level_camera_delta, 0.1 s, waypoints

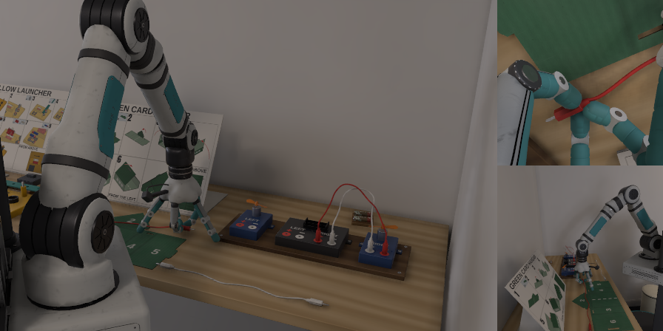R -158 600 1211, 0 100 0, 20 0 98, 7, tips 0 -12 132, 99 -32 140, 6 8 132, -7 10 133, -101 -32 139. Base. Camera 617, 1 33 94, 100 -3 0

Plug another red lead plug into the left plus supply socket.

R530469483500483500493t500505496i497500502m496495496r504494495l501500500 B500500500
